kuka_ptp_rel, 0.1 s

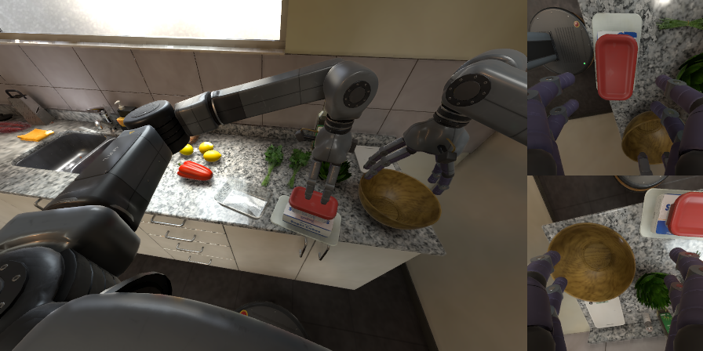R joints 96 62 -83 116 98 -100 -34, 581 -242 253, 0 0 -100, 0 100 0, 151, tips 22 -87 176, 22 87 176, -22 87 176, -22 -87 176. L joints 85 29 -75 97 -91 102 63, 515 -27 229, -2 -3 -100, 100 -8 -2, 114, tips 22 67 176, 22 -67 176, -22 -67 176, -22 67 176. Torso joints 706. Camera 126 25 627, 65 22 -73, 32 -95 0

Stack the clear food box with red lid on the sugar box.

END
